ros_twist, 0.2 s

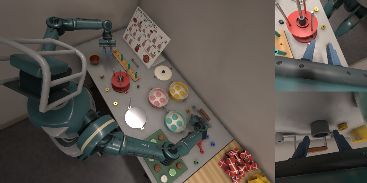R 608 -549 38, 68 19 -71, -26 96 0, 64. L 442 192 186, -49 -50 -71, -71 70 0, 31. Base. Camera 54 -354 1020, 37 23 -90, 68 -73 9

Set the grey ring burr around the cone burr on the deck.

right_twist: {linear: {x: -0.002, y: 0.004, z: -0.036}, angular: {x: 0.00, y: 0.00, z: 0.00}}
right_gripper: {position: 0.064}
left_twist: {linear: {x: 0.000, y: 0.000, z: 0.000}, angular: {x: 0.00, y: 0.00, z: 0.00}}
left_gripper: {position: 0.031}
cmd_vel: {linear: {x: 0.000, y: 0.000}, angular: {z: 0.00}}
